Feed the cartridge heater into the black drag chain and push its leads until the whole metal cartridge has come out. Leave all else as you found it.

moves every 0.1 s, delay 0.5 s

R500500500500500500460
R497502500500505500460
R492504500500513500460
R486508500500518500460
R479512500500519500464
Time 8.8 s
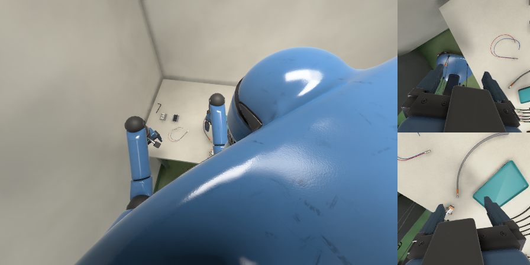C563 R524685353500600500571500570094e532652278 L437676313500600500571500570094e449643238

R474514500500519500500
R471515500500519500500
R469515500500519501500
R468515501500519501500
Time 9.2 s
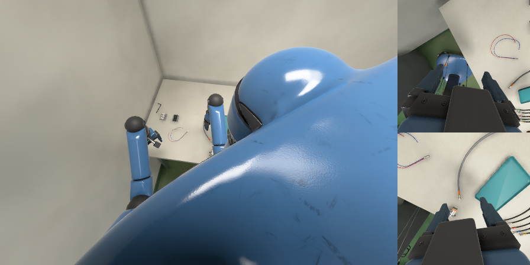C563 R521687353500600500582500557061e531652278 L437677313500600500571500570094e449643239

R468514501500519501500
R469514501501518501500
R469514500501518500500
R468514500500519500500
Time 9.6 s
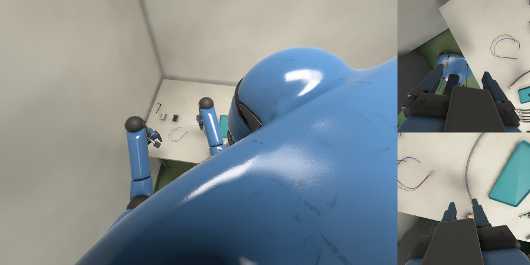C563 R508694353500600499595500531040e531652279 L437677313500600500571500570094e449643239

R469515500500519501500
R470517501500519501500
R473517501500519501500
R477517500500519501500
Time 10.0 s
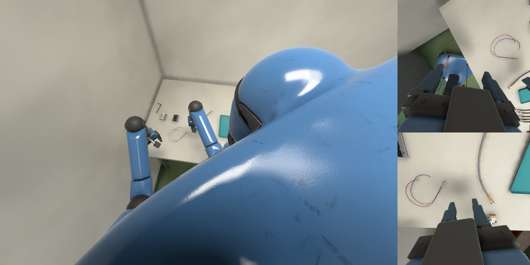C563 R494701354501600500600499503040e528651282 L437677313500600500571500570094e449643238

R482516500500519501500
R486515500500519500500
R491512500500519500500
R495510500501519501500
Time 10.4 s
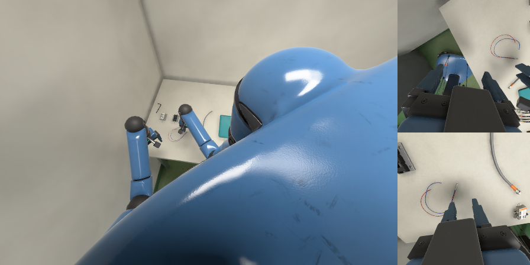C563 R480709354500600500595500470040e524651287 L437677313500600500571500570094e449643238

R498506500501514501500
hold
hold
R500501500500500500474
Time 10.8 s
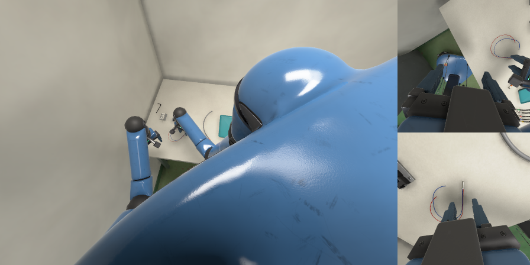C563 R475715354501600499585499447040e521650290 L437677313500600500571500570094e449643238

R500506500
R500511500
R500513500
R500511500
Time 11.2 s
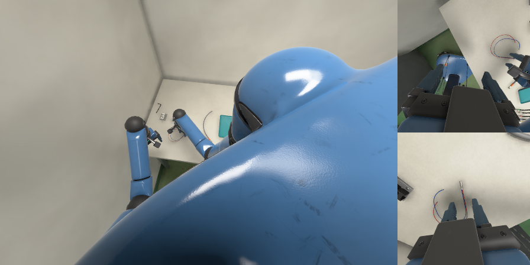C563 R474717354500600500577500437040e521650290 L437677313500600500571500570094e449643239

R501508499
R500506499
R500503500
hold
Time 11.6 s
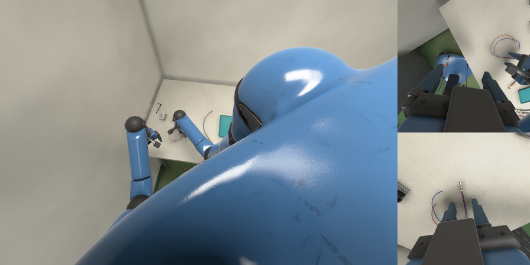C563 R474721354500600500577500437027e520650290 L437677313500600500571500570094e449643238

hold
hold
R500503500500500500497
hold
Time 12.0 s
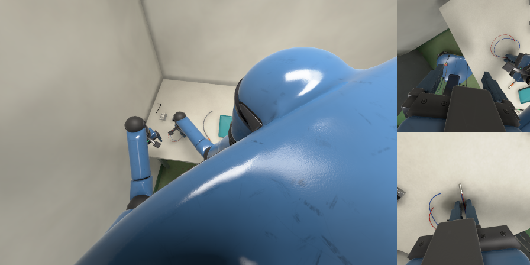C563 R474723354500600500577500437014e520650291 L437676314500600500571500570094e449643239

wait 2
R500503500500500500497
hold
R500503500500500500497
hold
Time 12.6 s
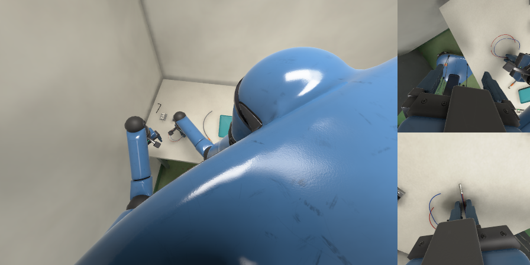C563 R474723354500600500577500437011e520650291 L437677314500600500571500570094e449643239

hold
hold
hold
hold
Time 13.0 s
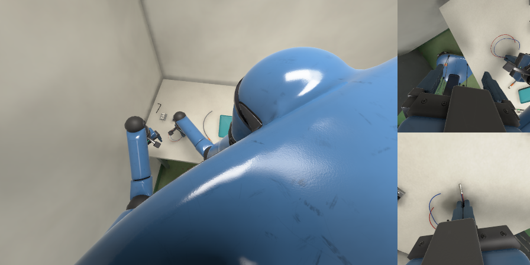C563 R474723354500600500577500437001e520650291 L437677314500600500571500570094e449643239

R498495501500494500500
R495487502500489500500
R487482506500487500500
R479484508500487500500
R473490511500487500500
R470496512500487500500
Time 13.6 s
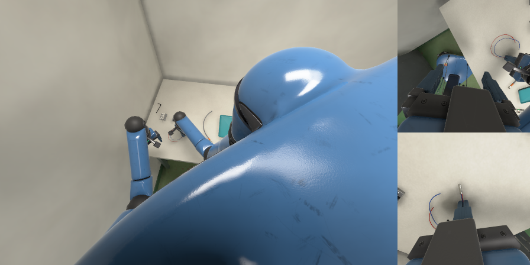C563 R474723354500600500580500439001e520650291 L437677314500600500571500570094e449643239

R470502515500487500500
R474506516500488500500
R481507517500488501500
R487506516500488501500
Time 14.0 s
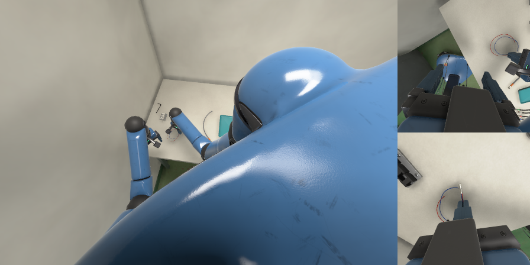C563 R465716358500600500590500456001e515648296 L437676314500600500571500570094e449643239

R493504514500490500500
R498502511501494500500
R500501506501497500500
hold
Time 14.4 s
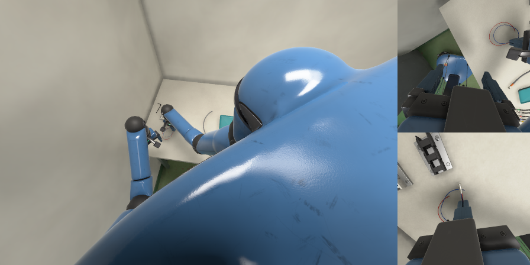C563 R454719364500600500597500475001e505642305 L437677313500600500571500570094e449643238

hold
hold
R501500503
R501500506
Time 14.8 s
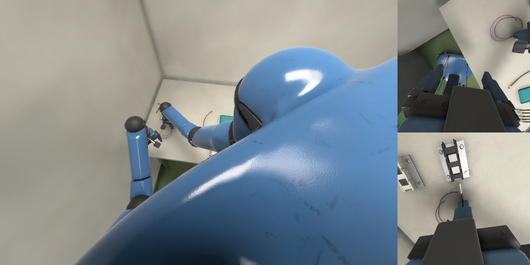C563 R452720369500600500599500485001e502639310 L437677313500600500571500570094e449643238

R501500508
R501500509
R502499510
R502499510
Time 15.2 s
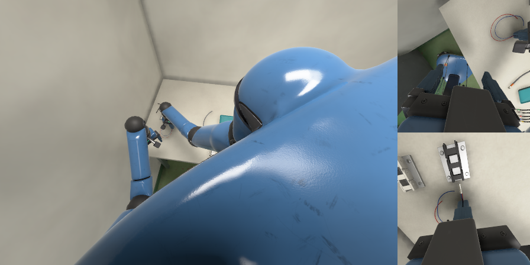C563 R452720370500600500599500485001e501638311 L437677313500600500571500570094e449643239

R502499511
R502500511
R501500510
R501501507
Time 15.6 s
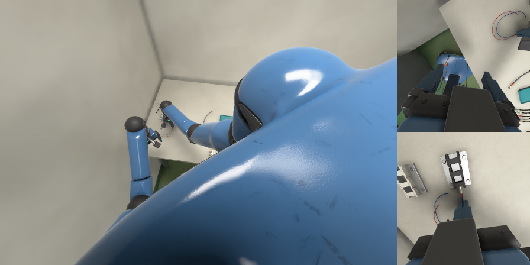C563 R453720374500600500599500485001e500636314 L437677313500600500571500570094e449643238

hold
hold
hold
hold
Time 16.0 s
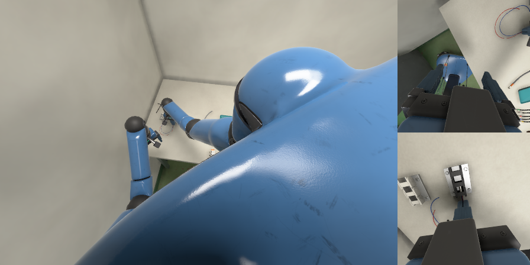C563 R454720378500600500599500485001e499633319 L437677313500600500571500570094e449643238

hold
R500500500500500500513
hold
hold
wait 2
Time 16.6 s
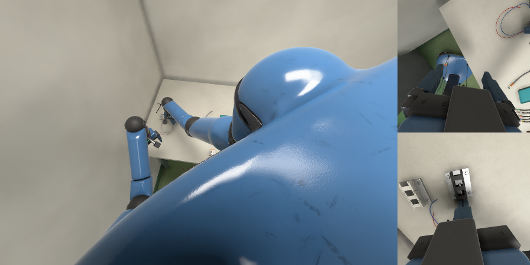C563 R454721379500600500599500485001e498632320 L437677313500600500571500570094e449643239

hold
R500500499500500500518
R500500493
R499501486
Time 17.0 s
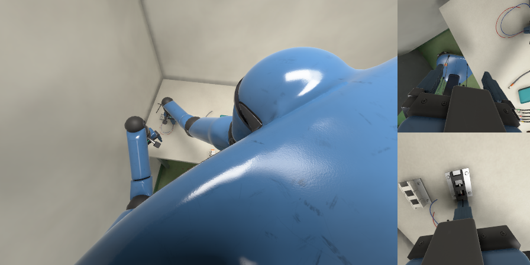C563 R454721379500600500599500485010e498632320 L437677313500600500571500570094e449643238

R498502481
R498502478
R498503480
R498505483
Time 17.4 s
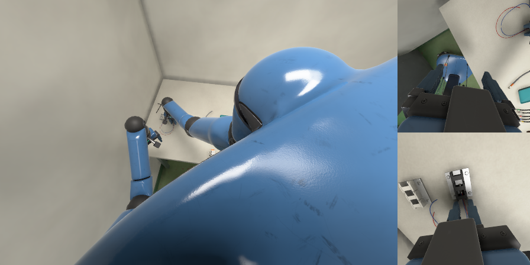C563 R454721379500600500599500485032e499633318 L437677313500600500571500570094e449643238

R499505487
R500504491
R499502496
R500501498
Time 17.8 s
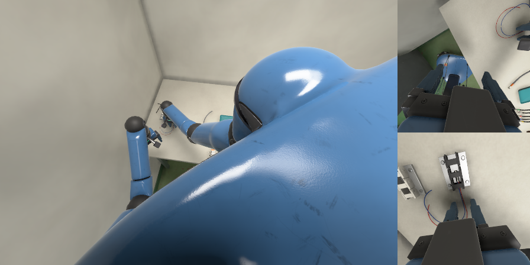C563 R453722370500600500599500485032e501639311 L437677313500600500571500570094e449643239

hold
R500501499499500500481
hold
hold
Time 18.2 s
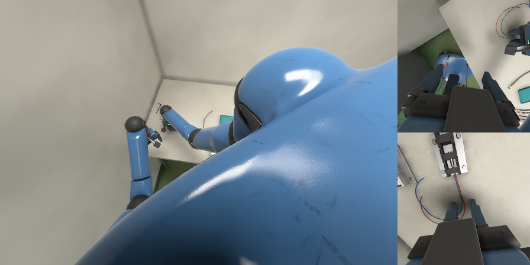C563 R452723366500600501599500485032e502640308 L437677313500600500571500570094e449643238

hold
hold
hold
hold
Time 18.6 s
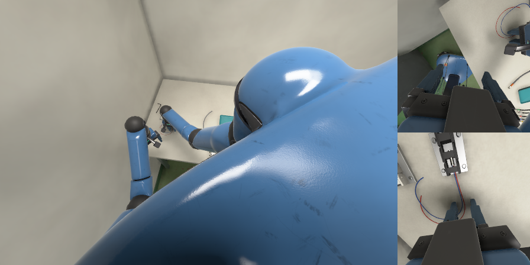C563 R452723366500600500599500485032e502640308 L437677313500600500571500570094e449643238

hold
R500501500500500500497
hold
R500501500500500500497
